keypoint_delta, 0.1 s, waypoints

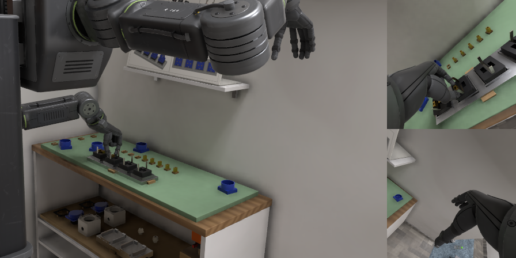R 214 95 1028, 0 100 0, 68 0 73, 81, tips 13 -10 103, 18 89 104, 3 90 105, -11 90 102, -24 88 86. L -242 490 1445, 1 100 1, -66 1 -76, 7, tips 13 -25 104, 13 -53 105, 5 -37 60, -9 -34 53, -18 -33 48. Base. Camera 550, 2 26 97, 100 -6 0

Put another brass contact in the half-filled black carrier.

R499500501501500499501499500 L501500501495500495501500502t500503500i500497500m500500501r500500502l500500501 B500500500
